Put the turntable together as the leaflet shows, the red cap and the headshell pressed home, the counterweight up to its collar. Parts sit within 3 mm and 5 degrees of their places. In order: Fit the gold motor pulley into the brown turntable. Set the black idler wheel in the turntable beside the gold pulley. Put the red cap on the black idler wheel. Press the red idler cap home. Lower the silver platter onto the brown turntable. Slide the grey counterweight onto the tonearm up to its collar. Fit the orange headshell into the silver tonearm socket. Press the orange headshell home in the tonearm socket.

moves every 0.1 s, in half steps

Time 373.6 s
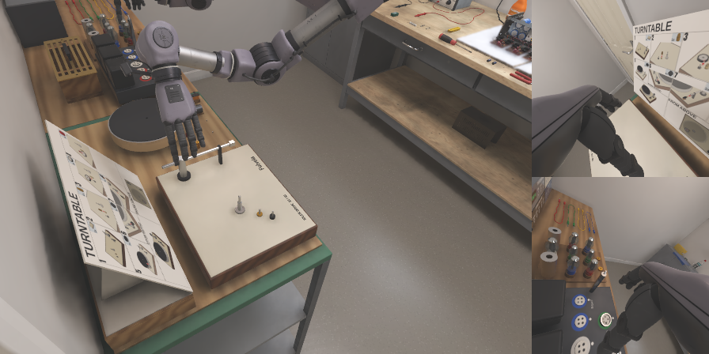C546 R365643611497600500514500599096t515488623i526605624m505606625r484606622l460602603e443615589 L451637409499600500461500592096t515512623i526395624m505394625r484394622l460398603e504620474

hold
Rm500498500
Rm500481499r501490501l500498501
Rm500456485r504458494l505476507
Rm500446462r505437467l511447495
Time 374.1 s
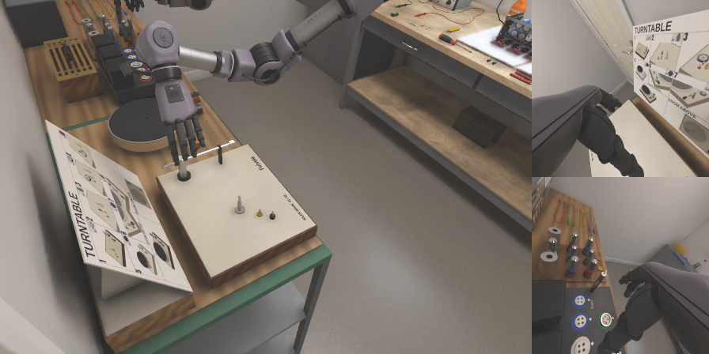C546 R365643611497600500514500599085t515488623i526605624m505570616r487574620l464585609e443615589 L451637409499600500461500592096t515512623i526395624m505394625r484394622l460398603e504620474

Ri500499500m500461457r503451447l512441467
Rm500484471r501480455l507464454
Rm500496488l501491467
Ri500501500m500499494r500501493l499502486
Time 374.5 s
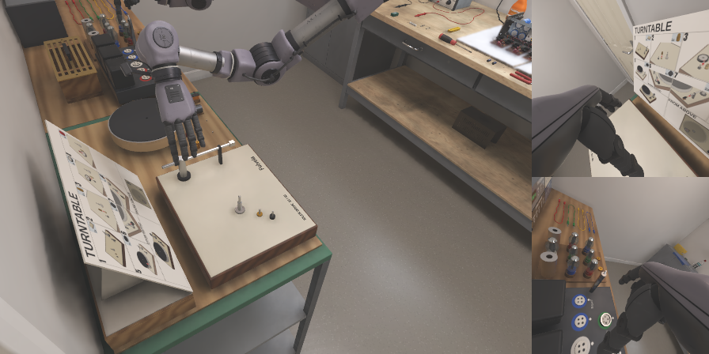C546 R365643611497600500514500599071t515488623i526604624m505543578r489540568l473537564e443615589 L451637409499600500461500592096t515512623i526395624m505394625r484394622l460398603e504620474

Rm500500495r500500498l500501494
Rm500500497 B499503501
B495510503
B490520505
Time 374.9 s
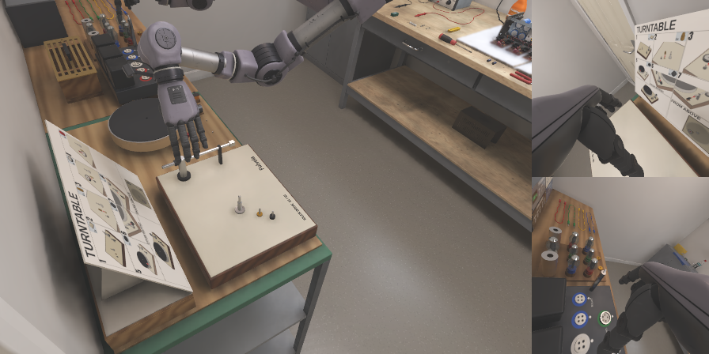C546 R367642608497600500513500599071t515488623i526605625m505543574r489540566l473537560e444615587 L454637407499600500461500592096t515512623i526395624m505394625r484394622l460398603e506620472

B484530507
B480539509
B476546511
B473553513
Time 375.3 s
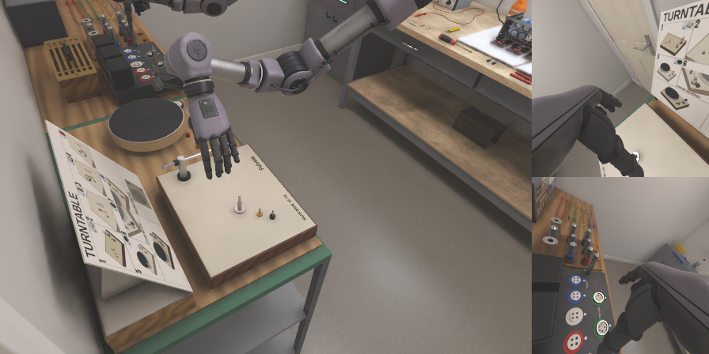C546 R382642593497600500510500599071t515488623i526605625m505543574r489540566l473537560e458615575 L474637394499600500458500591096t515512623i526395624m505394625r484394622l460398603e523620462

B471556515
B470558515
B469559515
B469559515
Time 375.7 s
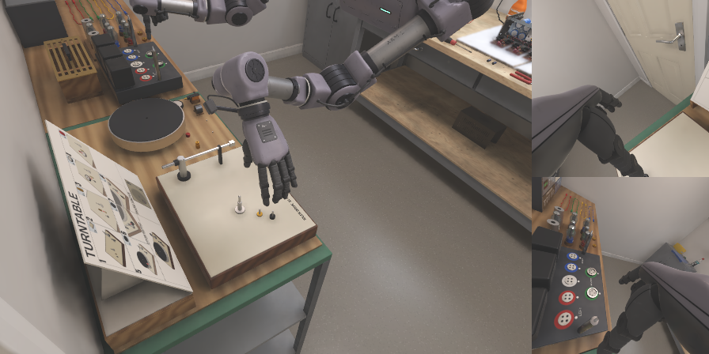C546 R404643570497600500506500600071t515488623i526605625m505543574r489540566l473537560e480615557 L505637376499600499454500589096t515512623i526395624m505394625r484394622l460398603e550620447

B470556514
B473552513
B477545511
B481538510
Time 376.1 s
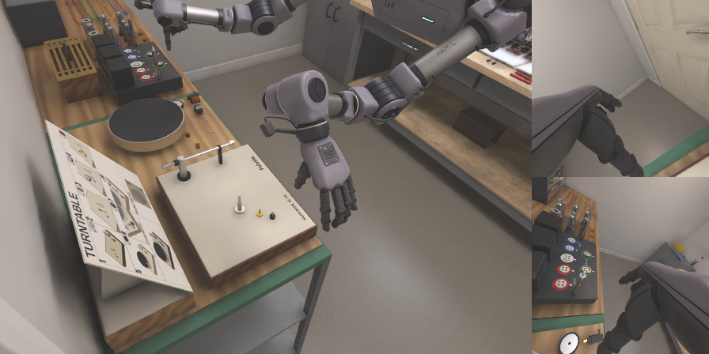C546 R422643554497600500502500600071t515488623i526605625m505543574r489540566l473537560e501615541 L530637364499600499451500587096t515512623i526395624m505394625r484394622l460398603e575620434

B485528507
B490519505
B495509502
hold
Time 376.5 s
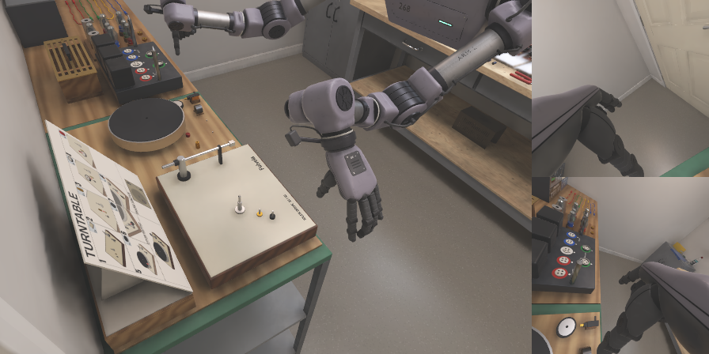C546 R430643546497600500501500600071t515488623i526605625m505543574r489540566l473537560e510615535 L541637358499600499450500586096t515512623i526395624m505394625r484394622l460398603e586621429

hold
hold
hold
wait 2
R500506500 L500506500
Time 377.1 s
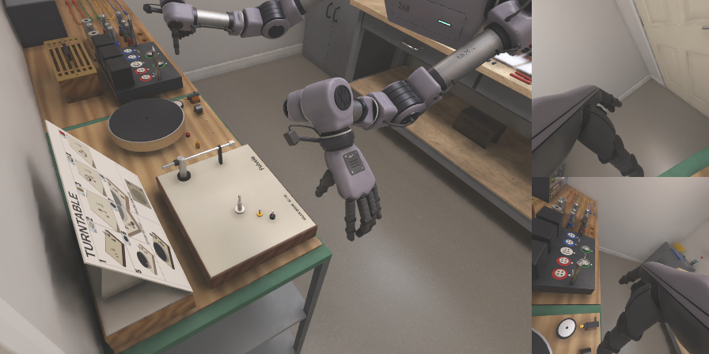C546 R430643547497600500501500600071t515488623i526605625m505543574r489540566l473537560e510615535 L541637358499600499450500586096t515512623i526395624m505394625r484394622l460398603e585620429

R500518500e500518500 L500518500e500518500
R500536500e500536500 L500536500e500536500
R502548499e500546500 L502548499e500546500
R500552500e502546499 L500552500e503546501
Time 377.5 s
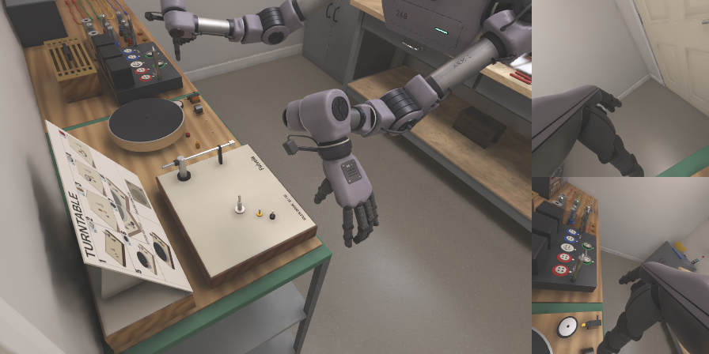C546 R430650547497600500501500600071t515488623i526605625m505543574r489540566l473537560e510621535 L541644358499600499450500586096t515512623i526395624m505394625r484394622l460398603e586627429

R500548500e502542499 L500548500e503544501
R500542500e500542500 L500542500e500542500
R500540500e500542500 L500540500e500542500
R500538500e500540500 L500538500e500540500
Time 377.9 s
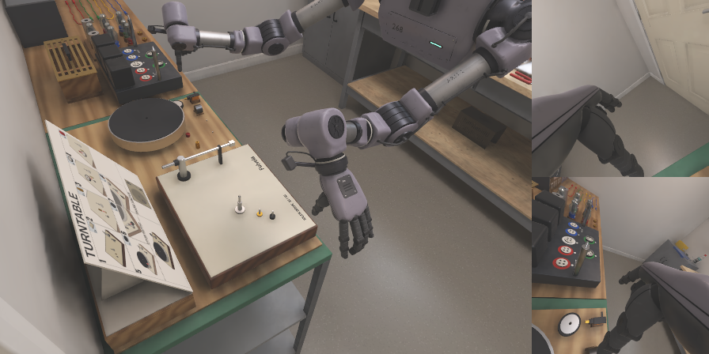C546 R430660547497600500501500600071t515488623i526605625m505543574r489540566l473537560e510630535 L541654358499600499450500586096t515512623i526395624m505394625r484394622l460398603e586636429

R500536500e500538500 L500536500e500540500
R500528500e498538501 L500528500e497536499
Re498522501 Le497522499
L498502501
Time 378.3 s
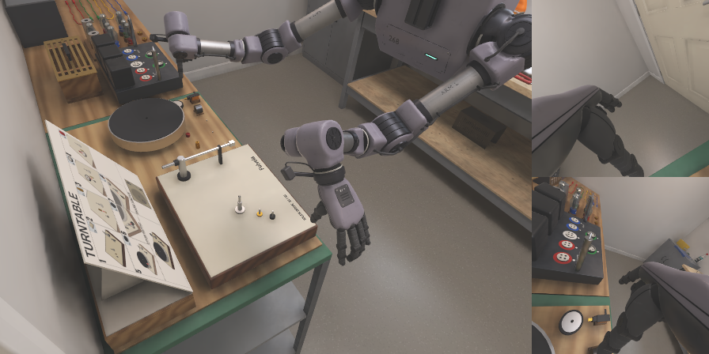C546 R430665547497600500501500600071t515488623i526605625m505543574r489540566l473537560e510637535 L541660358499600499450500586096t515512623i526395624m505394625r484394622l460398603e586643429

hold
hold
hold
R501502497500496500500t500502501i500498501
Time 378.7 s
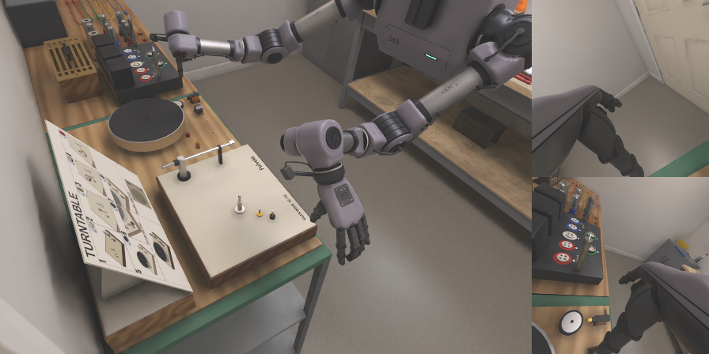C546 R430665547497600500501500600071t515488623i526605625m505543574r489540566l473537560e510637535 L541659358499600499450500586096t515512623i526395624m505394625r484394622l460398603e586643429

R502504493499490498500t500505501i499495501
R504506488501482497500t500508501i499492501
R505504484501476497500t500510501i499491500
R506506479499470496500t500511501i499491500
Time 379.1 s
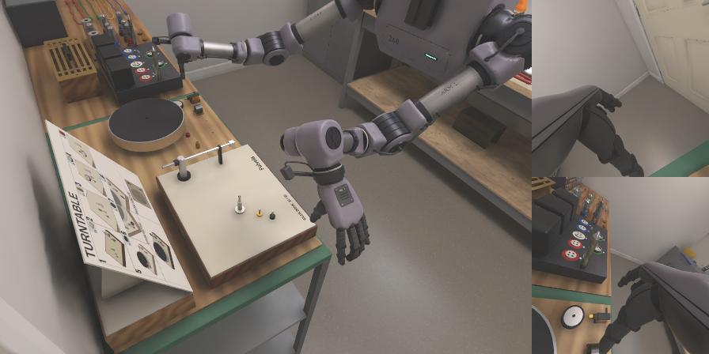C546 R431666545498600500489500599059t515495624i525596626m505543574r489540566l473537560e512640536 L541659358499600499450500586096t515512623i526395624m505394625r484394622l460398603e586643429

R507508477499464496500i499490500
R508508474501462496500i499490500
R510508473501462496500t500502498i499490500
R507508472499462496500t500505499i499490500
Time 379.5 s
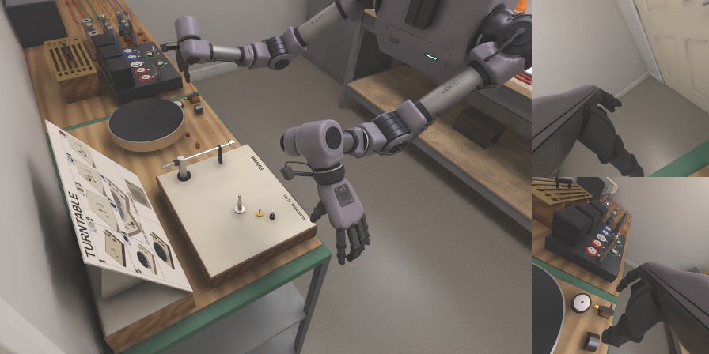C546 R432667540502600500465501594045t515503625i524584626m505543574r489540566l473537560e516645538 L541659358499600499450500586096t515512623i526395624m505394625r484394622l460398603e586643429

R508508474501462496500t500509500i499489500
R508506474501462496500t500510500i499490500
R508506474498464494500t500510500i500495500
R508508474498462494500t500509500i500497500
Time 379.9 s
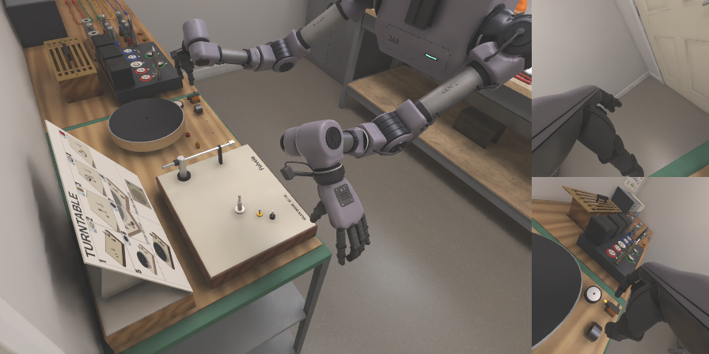C546 R434669534505600501440502580029t515513625i523571626m505543574r489540566l473537560e520648541 L541659358499600499450500586096t515512623i526395624m505394625r484394622l460398603e586643429

R508508474501462496500t500508500
R508508474501462496500t500506499i499489498m500500499r500500499l500500499
R507508472499464496500t500499500i500499500m500500499r500500499l500501500
R508508474499462496500t499501500m500501500r500501500 L500500500
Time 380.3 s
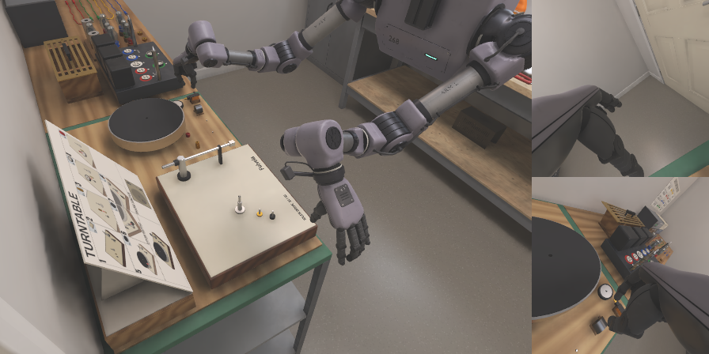C546 R436671528508600503418505557016t515522624i522564625m505543574r489540566l473538559e523650543 L541659358499600499450500586096t515512623i526395624m505394625r484394622l460398603e586643429

R510508473499462496500t500501500m500500501r500500501
R510508473501462496500t500502500i500502500
R507506472500462494500l500499500
R507508472498462494500
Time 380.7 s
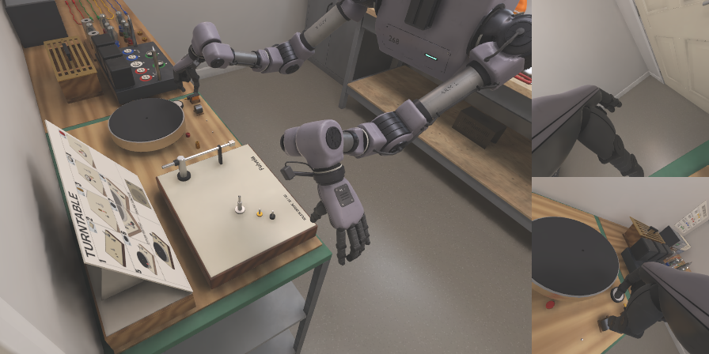C546 R438672522511599506405508532018t515523624i522569626m505544575r489540567l473538560e525652545 L541659358499600499450500586096t515512623i526395624m505394625r484394622l460398603e586643429

R507508472499464496500
R510508473501464496500
R511508471501462496500
R509508471500462500500
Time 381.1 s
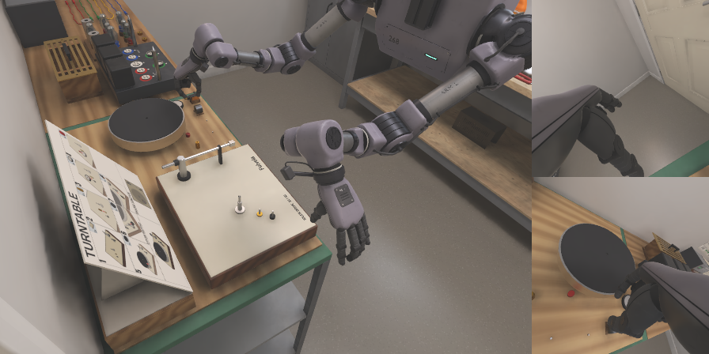C546 R440674517512599509401511508018t515523624i522569626m505544575r489540567l473537560e527653546 L541659358499600499450500586096t515512623i526395624m505394625r484394622l460398603e586643429

R509508471501464504500
R511508471503464509500
R513508470505466513500
R516508471505466515500
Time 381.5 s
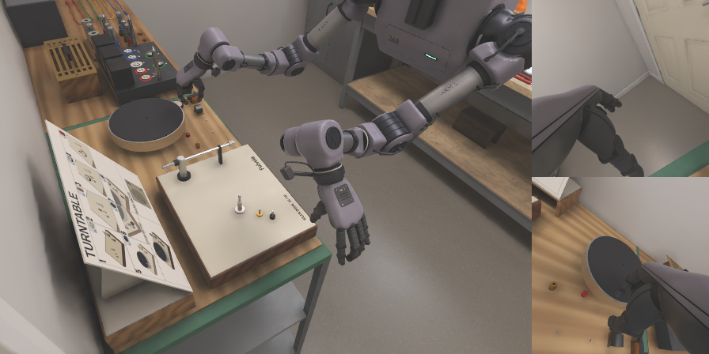C546 R442675510504599514402507481018t515523624i522569626m505544575r489540567l473537560e531656547 L541659358499600499450500586096t515512623i526395624m505394625r484394622l460398603e586643429

R514508472503466516500
R512508473503464516500
R514510472505464515500
R513508470505466515500
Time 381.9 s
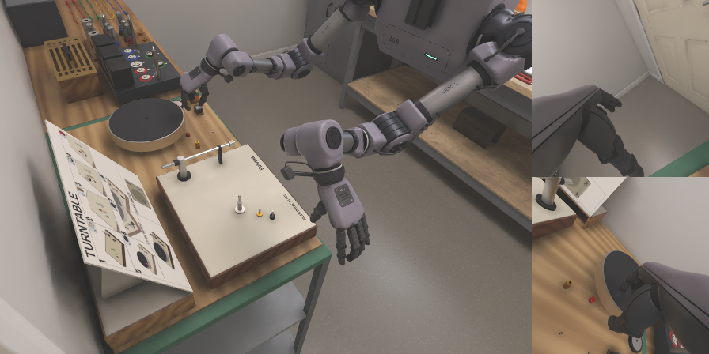C546 R445677504487598517412496453018t515523624i522569626m505544575r489540567l473537560e536659548 L541659358499600500450500586096t515512623i526395624m505394625r484394622l460398603e586643429

R513510470503466516500
R514508472503466516500
R512510475505466515500
R513510470505464515500
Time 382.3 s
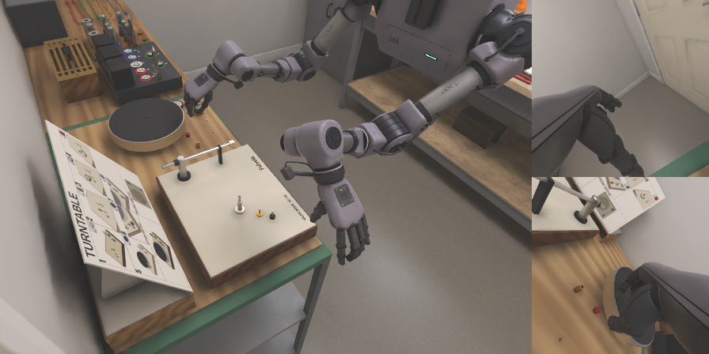C546 R447679498471595515427489432018t515523624i522569626m505544575r489540567l473537560e541662550 L541659358499600499450500586096t515512623i526395624m505394625r484394622l460398603e586643429

R513510470503466516500
R512510473503466516500
R514512472503464516500
R514512472505464515500
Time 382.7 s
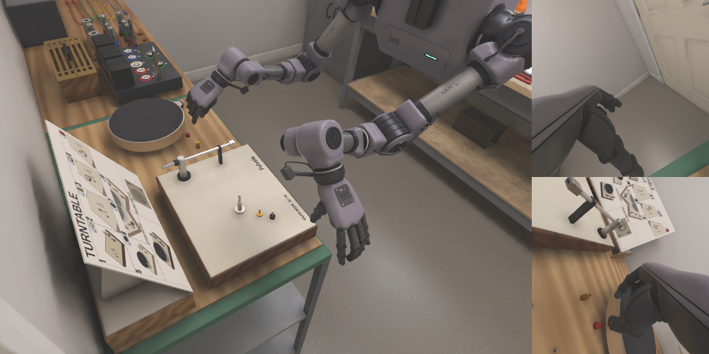C546 R449681491457590509449484415018t515523624i522569626m505544575r489540567l473537560e545663551 L541659358499600499450500586096t515512623i526395624m505394625r484394622l460398603e586643429

R512516473505466513500
R511518475503468514500
R509520478503470514500
R510526480504474511500
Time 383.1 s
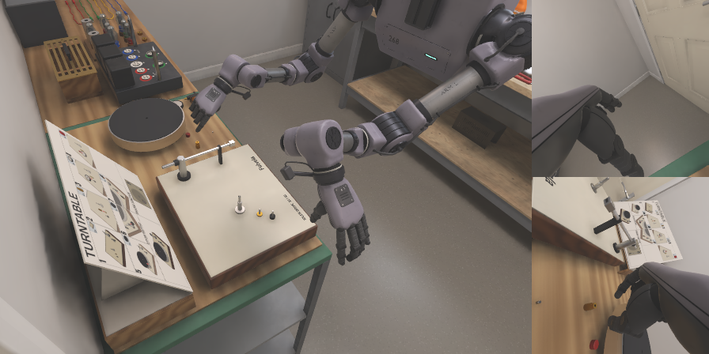C546 R451684486447585501470483406018t515523624i522569626m505544575r489540567l473537560e548664552 L541659358499600499450500586096t515512623i526395624m505394625r484394622l460398603e586643429

R507528483503480508500
R505528490502486506500
R502524495501492504500
R501514497
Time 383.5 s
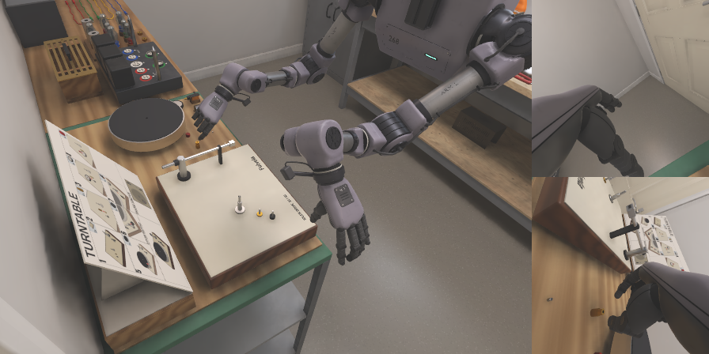C546 R452690483443582495484484403018t515523624i522569626m505544575r489540567l473537560e549665551 L541659358499600499450500586096t515512623i526395624m505394625r484394622l460398603e586643429

hold
R500500500
hold
R500502500
R496508501
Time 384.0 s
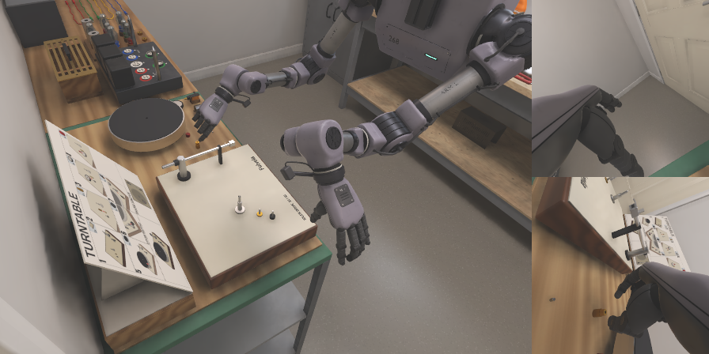C546 R452691482443582495485484403018t515523624i522569626m505544575r489540567l473537560e549665551 L541659358499600499450500586096t515512623i526395624m505394625r484394622l460398603e586643429

R494516500
R489526499
R487536500
R485536501
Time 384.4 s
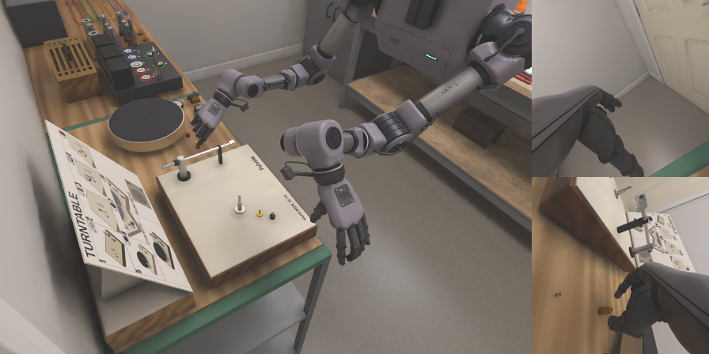C546 R451695482443582495485484403018t515523624i522569626m505544575r489540567l473537560e549665549 L541659358499600499450500586096t515512623i526395624m505394625r484394622l460398603e586643429

R488532502t500502500i500498500
R490524501t500501500i500499500
R494518500t500506499i499495499m500500498r500500498l500500499
R497510499t500501500i500499500m500500499r500500499l500501500
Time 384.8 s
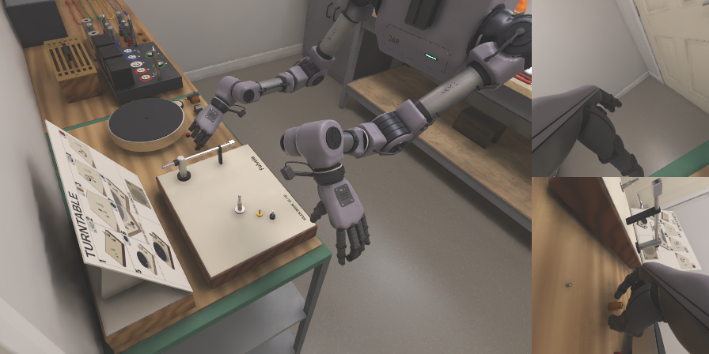C546 R448702482443582495485484403015t515525624i522567625m505544574r489540566l473537559e548665547 L541659358499600499450500586096t515512623i526395624m505394625r484394622l460398603e586643429

Rt500501500i500499500
Rt500504499i499496499l500500499
R500500500499500498500t500509498i499491498m500500497r500500497l500500497
Rt501510498i499490498
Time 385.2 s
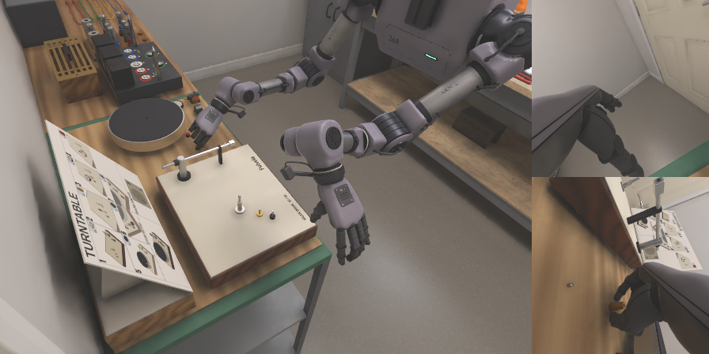C546 R448702482443582495485483403007t515531623i522562624m505544573r489540565l473538558e548665547 L541659358499600499450500586096t515512623i526395624m505394625r484394622l460398603e586643429

Rt500496501i500504501m500500501r500500501l500500502
Rt500493502i501508502m500500503r500500503
Rt500493502i501508502l500500502
Rt500497501i500502501
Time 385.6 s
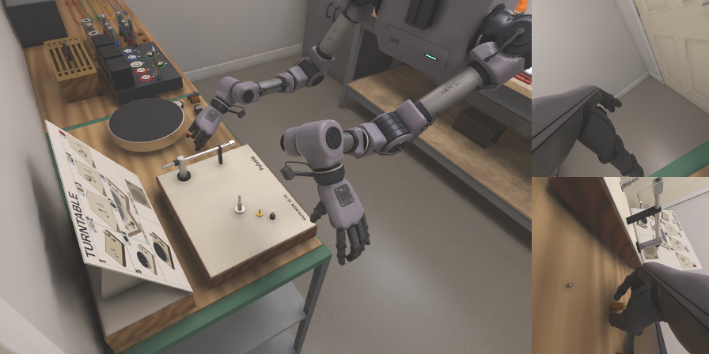C546 R448702482443582495485483403012t515528624i522567626m505544574r489540566l473538560e548665547 L541659358499600499450500586096t515512623i526395624m505394625r484394622l460398603e586643429

Rt500504500i500496500
Rt500507500i499493500
Ri499493500
Rt500505500i499493500
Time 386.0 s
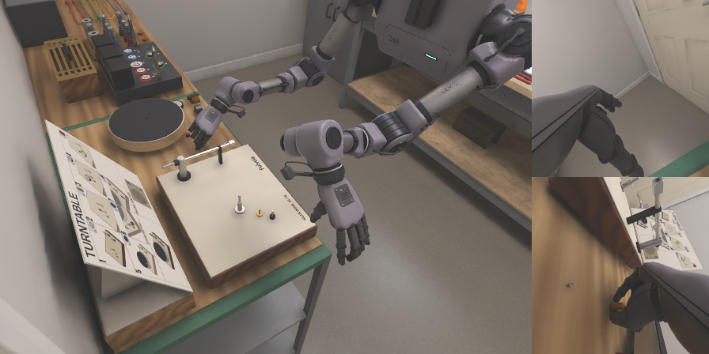C546 R448702482443582495485483403004t515533625i522561626m505544574r489540566l473538560e548665547 L541659358499600499450500586096t515512623i526395624m505394625r484394622l460398603e586643429

Rt500505500i499493500
Rt501503499i500495498
Rt501507497i499492496m500500498r500500499l500500499
Rt502512496i499489495m500500497r500500497l500500497
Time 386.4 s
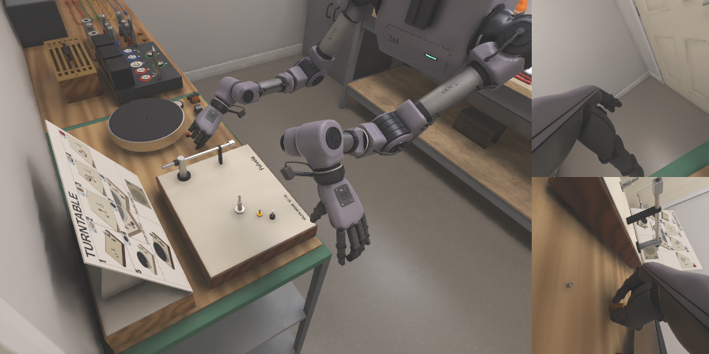C546 R448702482443582495485483403002t514533625i521557626m505544574r489540566l473538559e548665547 L541659358499600499450500586096t515512623i526395624m505394625r484394622l460398603e586643429

Rt502513496m500500497
Ri499489496m500500497r500500497l500500498
Rm500500497r500500497l500500498
Rm500500497l500500498
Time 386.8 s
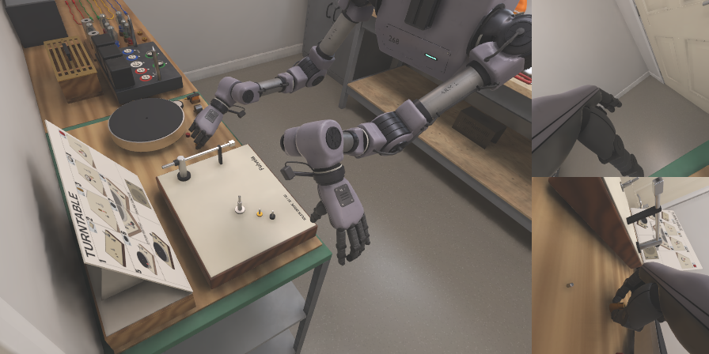C546 R448702482443582495485483403001t514534624i521557625m505544569r489540562l473538556e548665547 L541659358499600499450500586096t515512623i526395624m505394625r484394622l460398603e586643429

Rm500500497r500500497l500500498
R500494500
R500484500t504512496m500500497r500501497l500501498
R500470500500498500500
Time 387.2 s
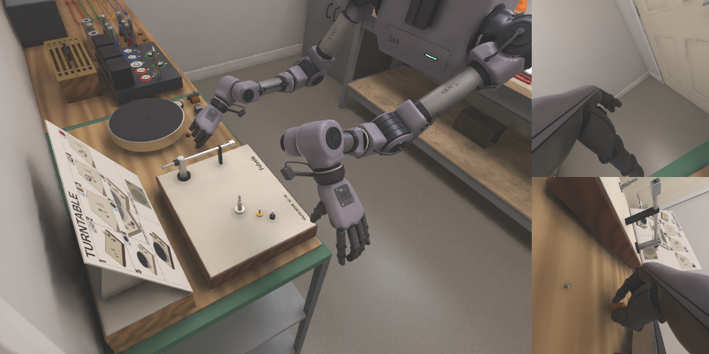C546 R448701482443582495485483403001t514535624i521557626m505544566r489540558l473538554e548665547 L541659358499600499450500586096t515512623i526395624m505394625r484394622l460398603e586643429

R502458495500496500500m500500497r500501498l500501498
R507444489500490500500
R512434481500482500500
R519426470500476500500t503511497m500501499r500502499l500501499
